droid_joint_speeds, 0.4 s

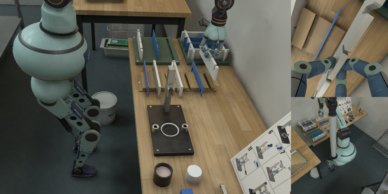R joints 16 50 61 2 62 -15, 612 -178 922, 1 0 -100, 100 -3 1, 4, tips 0 -14 146, 7 5 143, -3 5 145. Torso joints 280. Base. Camera 156 -1203 1556, 14 76 -64, 99 -12 7

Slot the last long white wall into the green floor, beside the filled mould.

[-0.28, -0.38, 0.73, 0.04, -0.34, 0.24, 0.84, 0.000, 0.000, 0.000, 0.000, 0.000, 0.000, 0.000, 0.000, 0.000, 0.000, 0.000, 0.000, 0.000]
